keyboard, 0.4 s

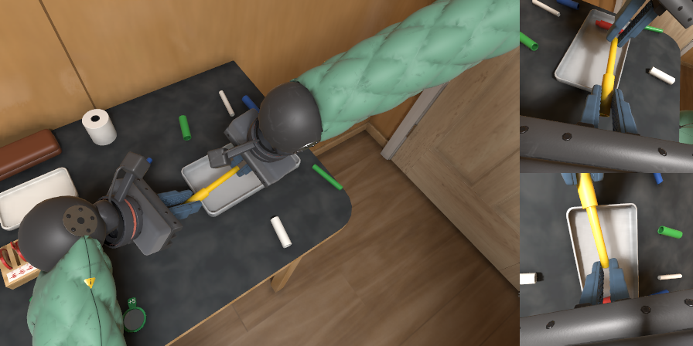R 3 521 321, -31 93 22, -63 -37 68, 10. L -80 522 248, 57 64 52, 68 0 -73, 16. Camera 1419, 7 86 51, 100 -8 0

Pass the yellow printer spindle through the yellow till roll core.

R> a17 s16 x10 L> x16
